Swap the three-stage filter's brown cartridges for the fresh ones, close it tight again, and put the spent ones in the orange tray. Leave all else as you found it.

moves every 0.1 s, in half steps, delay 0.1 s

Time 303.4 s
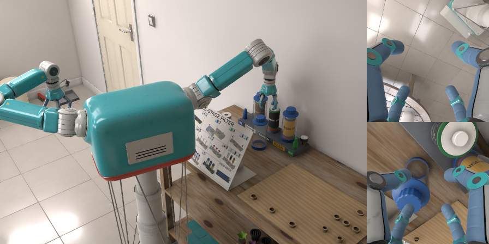C531 R593758705500600501555500416060t500464623i536500623m500537623r464500623e569659651 L343729660500600500596500529080t500546623i547500623m500453623r454500623e300687603

R460492457500530500500
R471496469498528501500
R486498485500518503500
R496498495
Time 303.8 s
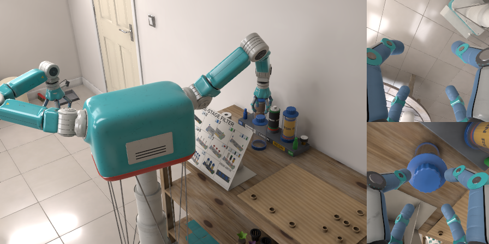C531 R586757697500600500535500406060t500464623i536500623m500537623r464500623e565653648 L343729660500600500596500529080t500546623i547500623m500453623r454500623e300687603

hold
hold
R503524500
R503548500
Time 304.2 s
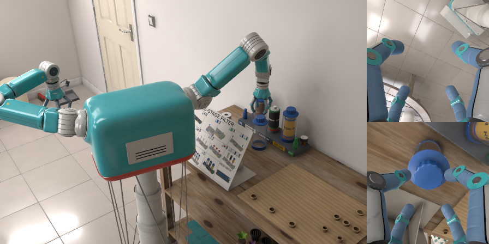C531 R586759697500600500534500406060t500464623i536500623m500537623r464500623e566654649 L343729660500600500596499529080t500546623i547500623m500453623r454500623e300687603

R503552500499500498500
R502540499t500504500i495500500m500496500r504500500
R499526498t500505500m500490500r510500500
R502516499t500505500i495500500m500495500r505500500
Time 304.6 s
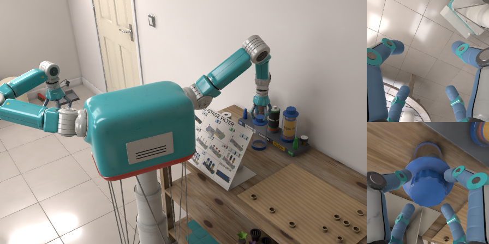C531 R586768697500600500534500406053t500467623i533500623m500533623r467500623e569659654 L343729660500600500596500529080t500546623i547500623m500453623r454500623e300687603

R502508499t500505500i495500500m500495500r505500500
Rt500505500i495500500m500496500r503500500
Rt500503499i494500498m500494498r506500498
Rt500515494i477500490m500477490r523500490
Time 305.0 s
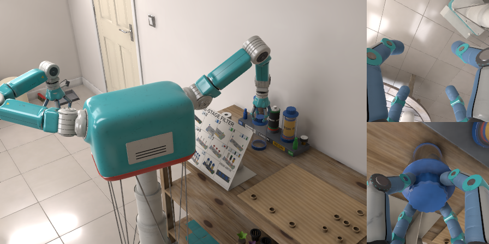C531 R586770697500600500534500406045t500471623i529500623m500529623r471500623e569659655 L343729660500600500596500529080t500546623i547500623m500453623r454500623e300687603

Rt500526487i464500479m500463479r537500479
Rt500527486i463500477m500463477r537500477
Rt500525487i465500479m500465479r536500479
Rt500523488i467500481m500466481r534500481
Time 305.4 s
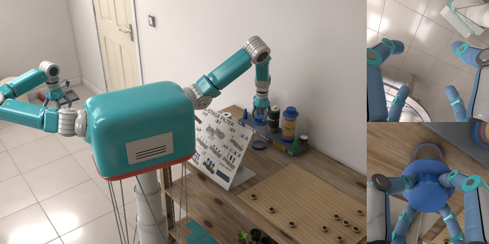C531 R586770697500600500534500406041t500473622i527500622m500527622r473500622e569659655 L343729660500600500596500529080t500546623i547500623m500453623r454500623e300687603

Rt500522489i468500482m500467482r533500482
R500494500m500468482
Rr532500482
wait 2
R502484499
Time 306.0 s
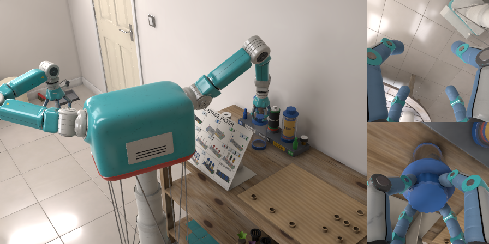C531 R586770697500600500534500406041t500473622i527500622m500527622r473500622e569659655 L343729660500600500596500529080t500546623i547500623m500453623r454500623e300687603

R502472499500502500500
R500458500500516500500
R500448500501530502500
R504438502501536502500
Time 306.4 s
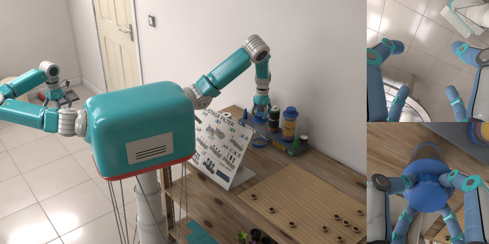C531 R586763697500600500526500404041t500473622i527500622m500527622r473500622e566655651 L343729660500600500596500529080t500546623i547500623m500453623r454500623e300687603

R506430505500536500500
R509428508500536500500
R510426510500536500500
R512428513500536500500
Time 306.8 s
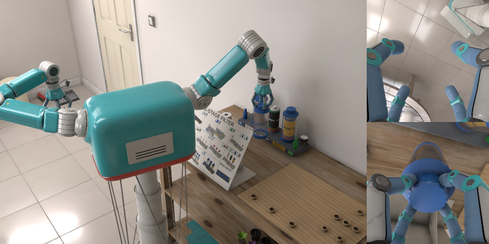C531 R588749699500600500499500400041t500473622i527500622m500527622r473500622e561649648 L343729660500600500596500529080t500546623i547500623m500453623r454500623e300687603

R514430515500536500500
R518430517501538502500e491490494
R520432520501538502500
R521434521500536500500
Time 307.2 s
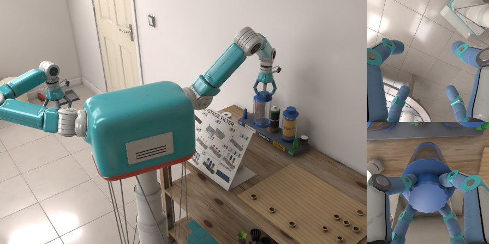C531 R591734702500600500471500404041t500473622i527500622m500527622r473500622e559646647 L343729660500600500596500529080t500546623i547500623m500453623r454500623e300687603

R524436525500536500500
R526438528500536500500
R529442531500536500500
R534450535500536500500
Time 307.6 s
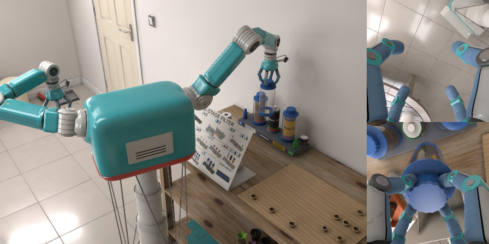C531 R597721708500600500446500416041t500473622i527500622m500527622r473500622e558646651 L343729660500600500596500529080t500546623i547500623m500453623r454500623e300687603

R537460539500536500500
R540480540500536500500
R539500541500536500500
R534518535500536500500
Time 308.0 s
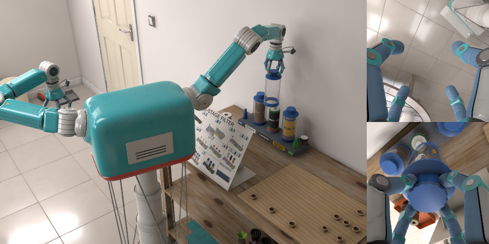C531 R605715717500600499425500434041t500473622i527500622m500527622r473500622e562653661 L343729660500600500596500529080t500546623i547500623m500453623r454500623e300687603

R527532525502534499500
R515554513502522499500
R505572504i469500483
R500584497
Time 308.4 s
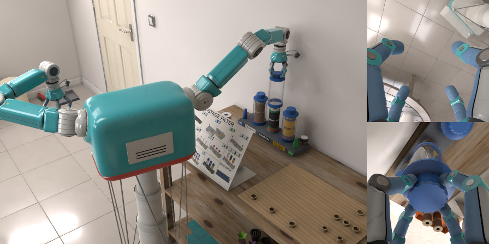C531 R609725722500600500413500451041t500473622i527500622m500527622r473500622e565660666 L343729660500600500596500529080t500546623i547500623m500453623r454500623e300687603

R499586498
R500584500
R500580500
R499570498
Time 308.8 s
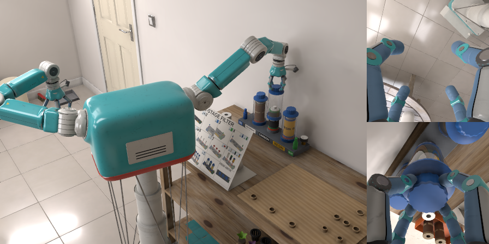C531 R609745722500600500413500450041t500473622i527500622m500527622r473500622e569667668 L343729660500600500596500529080t500546623i547500623m500453623r454500623e300687603

R499554498
R500528500
R502506499
hold
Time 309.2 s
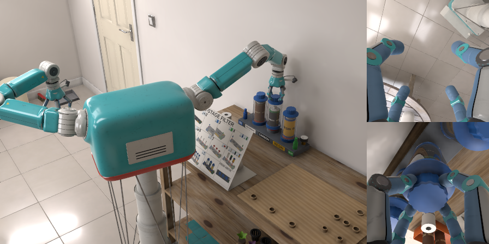C531 R609755722500600500413500450041t500473622i527500622m500527622r473500622e571670668 L343729660500600500596500529080t500546623i547500623m500453623r454500623e300687603

hold
R496500498
R496508498
R498512497
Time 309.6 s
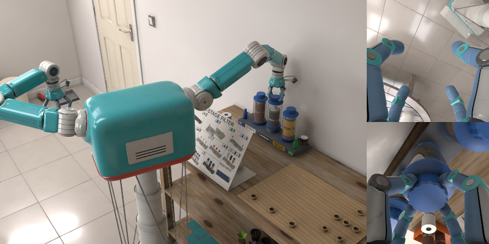C531 R609756722500600500413500450041t500473622i527500622m500527622r473500622e571671668 L343729660500600500596500529080t500546623i547500623m500453623r454500623e300687603

R499512498
R499506498
hold
R503504498
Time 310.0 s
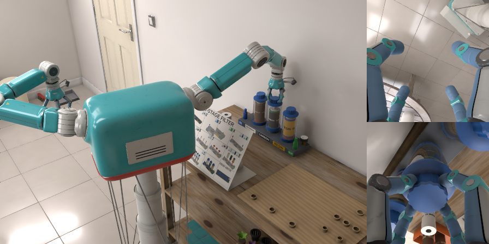C531 R608757722501600500413501450041t500473622i527500622m500527622r473500622e571671669 L343729660501600500596499529080t500546623i547500623m500453623r454500623e300687603

hold
hold
R502504496500516500500
R502504496500536500500
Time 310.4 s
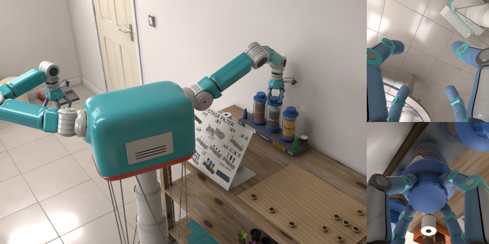C531 R609757722501600500413501452041t500473622i527500622m500527622r473500622e571671669 L343729660500600500596499529080t500546623i547500623m500453623r454500623e300687603

R502502499501556502500
R498498497501572502500i468500482m500467481r533500481
R499498496501582502500
R499498496501586502500t500523488r534500481
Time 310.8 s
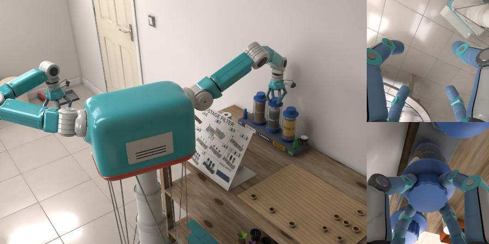C531 R609758722500600500400500495041t500472622i527500622m500527622r473500622e571671669 L343729660500600500596500529080t500546623i547500623m500453623r454500623e300687603

R499498496500588500500
R499498496498588501500
R499498496500590503500
R499498496501590502500t500523488i467499482m499466480r535499480
